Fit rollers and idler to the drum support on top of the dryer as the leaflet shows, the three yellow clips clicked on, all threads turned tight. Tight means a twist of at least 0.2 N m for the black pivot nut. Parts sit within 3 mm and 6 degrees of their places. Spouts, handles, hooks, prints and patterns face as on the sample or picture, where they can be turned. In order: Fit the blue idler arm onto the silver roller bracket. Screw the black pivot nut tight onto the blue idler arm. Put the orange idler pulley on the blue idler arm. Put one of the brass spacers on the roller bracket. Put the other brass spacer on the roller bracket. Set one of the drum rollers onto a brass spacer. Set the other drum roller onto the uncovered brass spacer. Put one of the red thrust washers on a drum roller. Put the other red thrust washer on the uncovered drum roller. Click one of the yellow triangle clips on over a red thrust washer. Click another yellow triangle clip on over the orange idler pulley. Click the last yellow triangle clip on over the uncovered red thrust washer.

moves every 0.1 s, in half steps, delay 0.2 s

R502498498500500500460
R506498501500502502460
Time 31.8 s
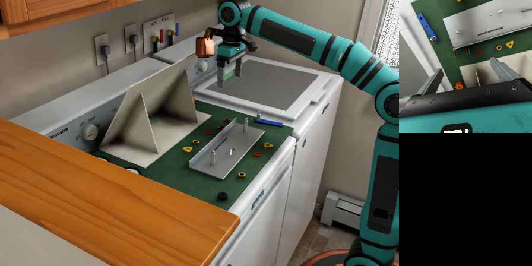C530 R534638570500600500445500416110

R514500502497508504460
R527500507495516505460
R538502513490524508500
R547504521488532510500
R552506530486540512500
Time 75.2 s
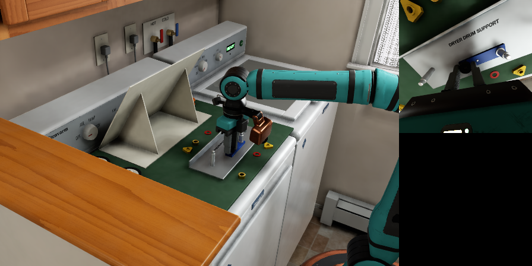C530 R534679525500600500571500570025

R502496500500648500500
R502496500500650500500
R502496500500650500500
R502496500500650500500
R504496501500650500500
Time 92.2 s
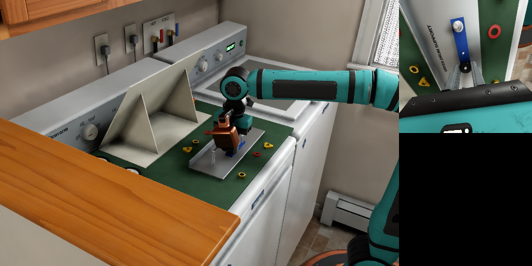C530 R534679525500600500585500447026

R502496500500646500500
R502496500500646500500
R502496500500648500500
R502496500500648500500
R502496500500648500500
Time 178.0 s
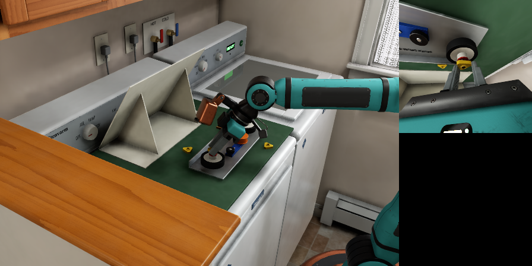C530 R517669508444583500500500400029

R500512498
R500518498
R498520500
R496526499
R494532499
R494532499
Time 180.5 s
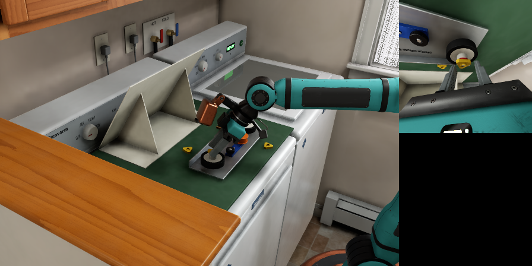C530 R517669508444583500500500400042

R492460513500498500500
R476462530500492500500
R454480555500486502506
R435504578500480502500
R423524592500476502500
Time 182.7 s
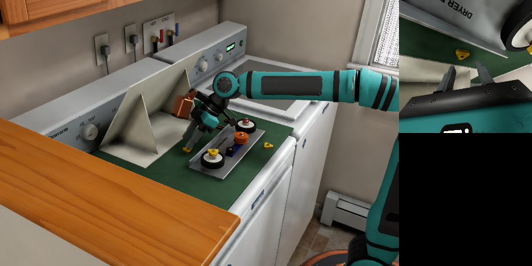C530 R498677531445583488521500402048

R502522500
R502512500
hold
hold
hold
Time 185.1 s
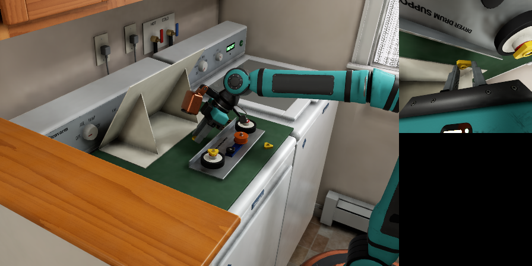C530 R508672533444582490517500401029

R642472534500520498500
R637480531500518498500
R610496524502514498500
R578514516502510498500
R543518510
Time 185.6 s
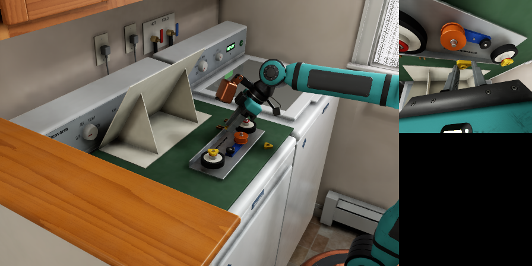C530 R535666540443582497504499400029

hold
R508504501500502500500
R504500499
hold
hold
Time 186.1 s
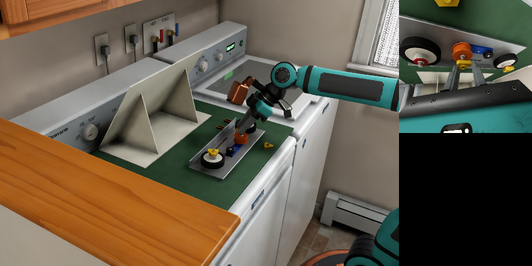C530 R542669541443582500501500400029

hold
R502500498
R502502500
R502506500
R502508500
R502510498
R502510498
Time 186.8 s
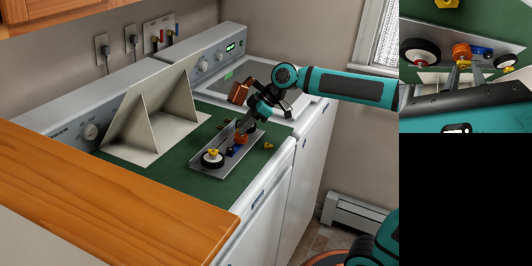C530 R542669541443582500500500400029

hold
R500504498
hold
hold
hold
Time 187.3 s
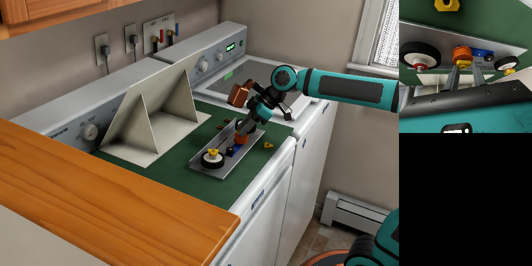C530 R542671541443582500500500400029

R500506500
R500512500
R498520500
R496522499
R496528499
R494534499
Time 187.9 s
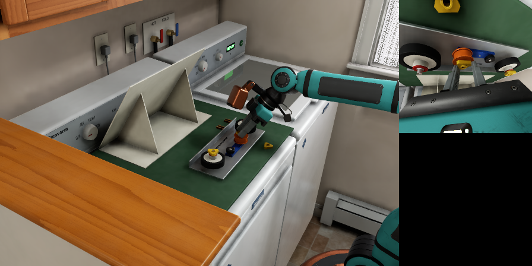C530 R542672541443582500500500400029

hold
hold
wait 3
R496520499
R498510500
R500502498
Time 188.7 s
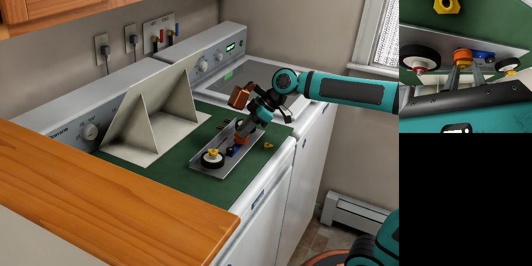C530 R542673541442581501500501400029

R500494498
R500492498
hold
hold
hold
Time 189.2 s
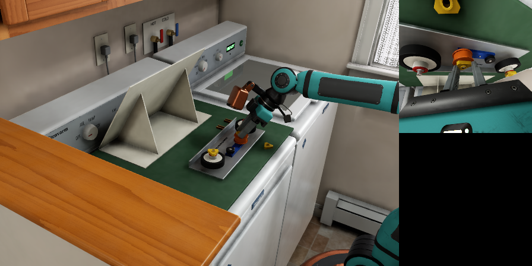C530 R542673541443582500500500400029

hold
R502490498500500500513
hold
R502494498
hold
R502488500
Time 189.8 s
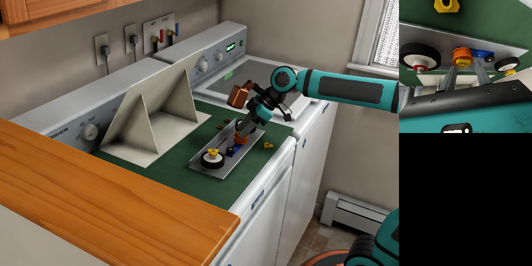C530 R542672541444583500500500400042

R502470498
R510456500500508500500
R524452500500522500500
R538464501500534498500
R549480501500544498500
R553496501500550498506
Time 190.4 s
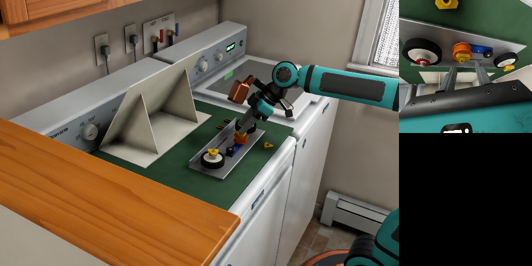C530 R543667542444583502496500400042

R555506502500552498500
R557510502500552498500
R557512500500552498500
R559514500498552498500
R559518500498554498500
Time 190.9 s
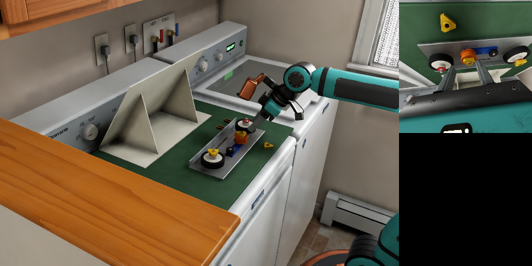C530 R553666542449584519465500406048

R553524501498548498500
R543534500500538498500
R529534499500526498500
R518524499
R508512499500506500500
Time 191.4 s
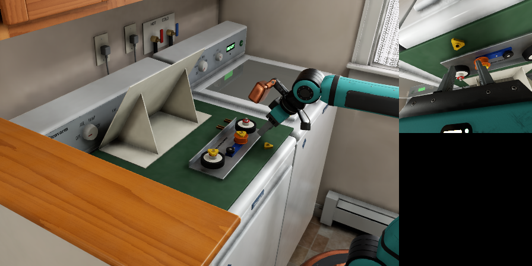C530 R563670542459584534436500423048

hold
hold
hold
hold
hold
hold
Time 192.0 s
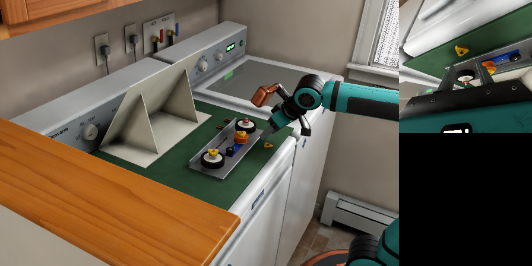C530 R565673542461585536432500427048

R500510498
R502522498
R502538498500498500500
R502548498
R502546500
R502538500
R502524500
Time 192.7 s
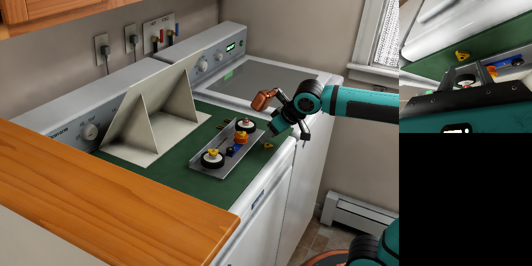C530 R566678542461585536432500427048

hold
hold
hold
R500498498500500500460
R500498498500500500460
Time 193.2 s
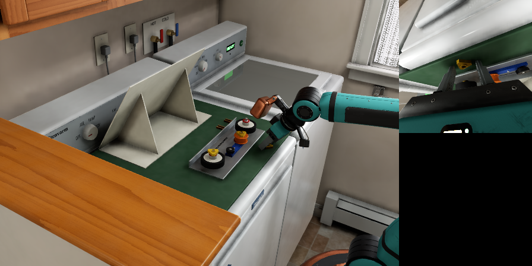C530 R566683542461585536432500426048

R500498498500500500460
R500498500500500500490
R502498500500500500490
R502498500500500500490
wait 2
R500500498
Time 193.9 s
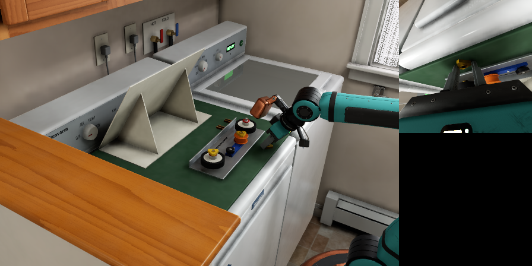C530 R566683542461585536432500426029

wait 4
R500480500
R498460502500496500500
R487438514500486500500
R477428524500472500500
R469432537500462500500
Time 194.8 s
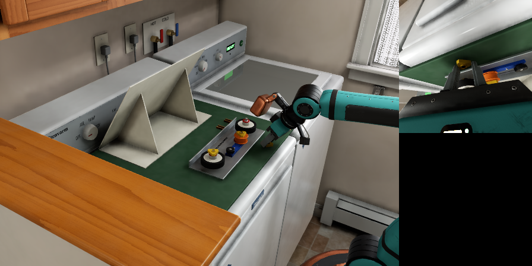C530 R565680542460585536433500426029

R462442542500454500500
R461452548502450502500
R459462548502448502500
R459466549502448502500
R459468549500448500500
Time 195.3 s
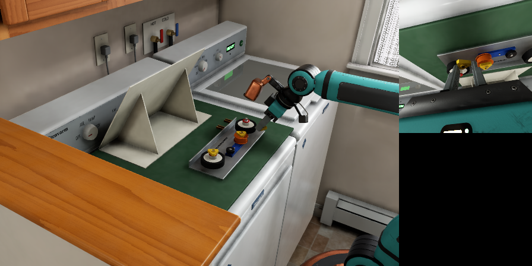C530 R559669549453585523456500410029

R459472549500448500500
R461478548500450500500
R466496541500458502500
R476512530500468502500
R487516518
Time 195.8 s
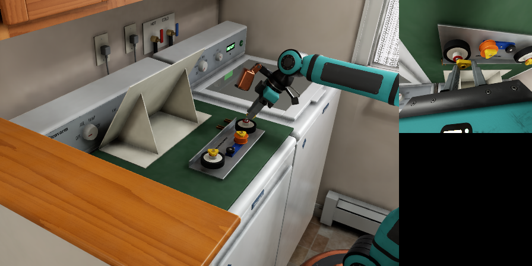C530 R551664559447585506489500401029

R495510507500490500500
hold
hold
hold
hold
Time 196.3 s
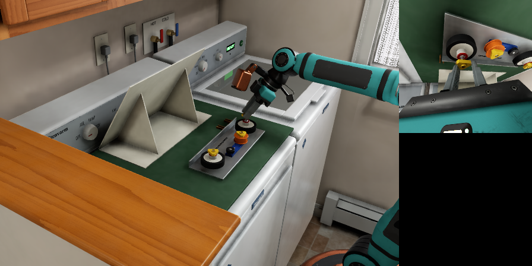C530 R548666562447585500500500400029

hold
hold
R502500498
R502504498
R502508498
R502510500
R500512500
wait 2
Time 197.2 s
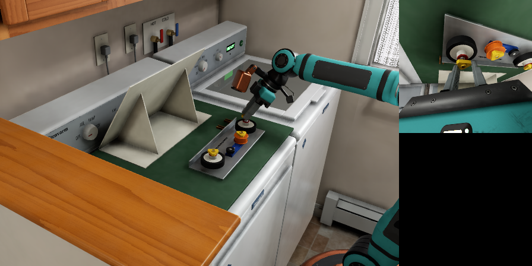C530 R548667562447585500500500400029

R500502498
hold
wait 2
R500506498
R500512498
R498518498
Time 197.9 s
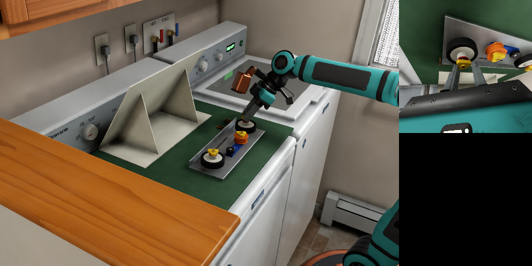C530 R548669562447585500500500400029

R496522499
R494528499
R494534499
R494536499
hold
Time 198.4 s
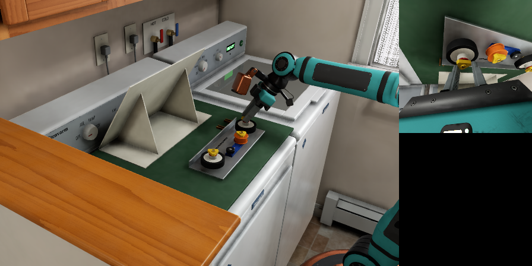C530 R548670562446584500500500400029

hold
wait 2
R494520499
R496510499
R498500498
R500492498
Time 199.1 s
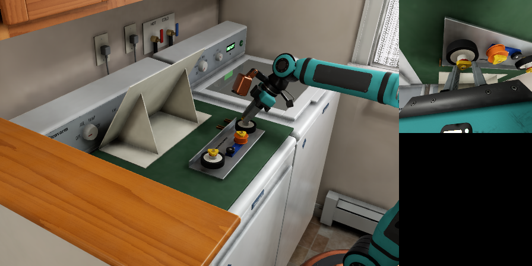C530 R548670562445584501500501400029

R500490498
hold
hold
hold
hold
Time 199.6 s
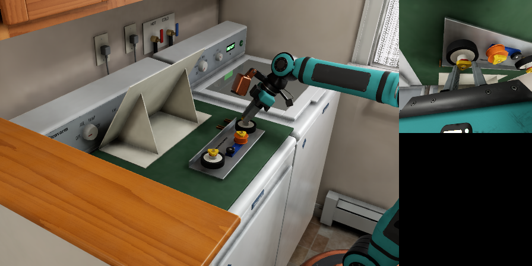C530 R548670562447585500500500400029

R500490498500500502513
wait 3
R500490498500498500500
hold
R502488498
R502472498
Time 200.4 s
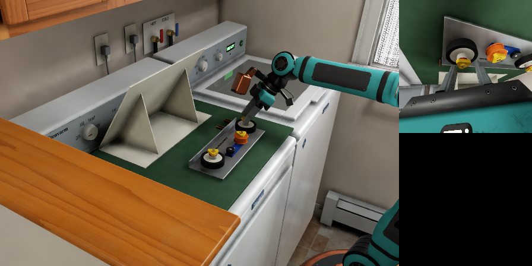C530 R548669562446584500500500400042

R514446490500500500538
R531424477
R554410461
R572412448
R575420446
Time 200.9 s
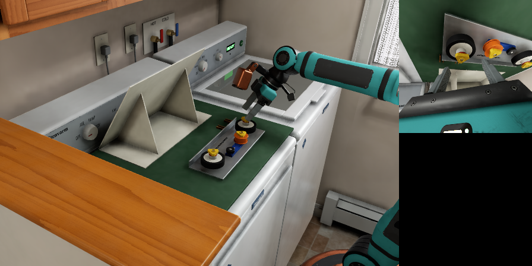C530 R549663561447585500500500400080

R560434458
R539452473500500500500
R519470485
hold
hold
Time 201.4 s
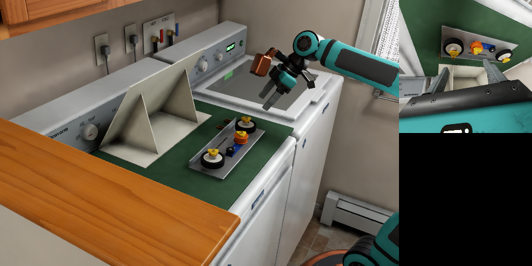C530 R561649553447585500500500400080

hold
R502498498
hold
hold
hold
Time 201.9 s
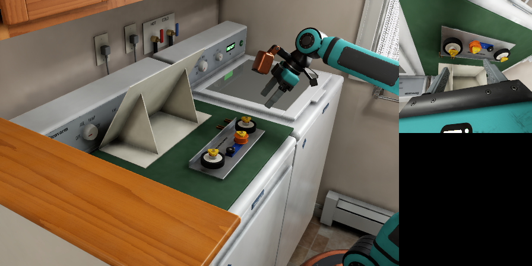C530 R562647552447585500500500400080

hold
hold
hold
hold
hold
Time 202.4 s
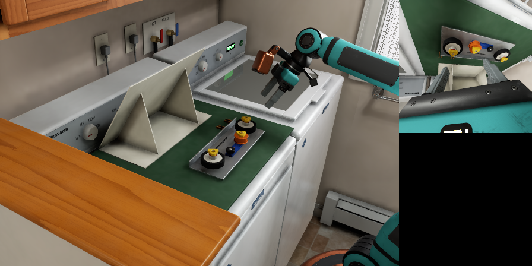C530 R562647552447585500500500400080

done
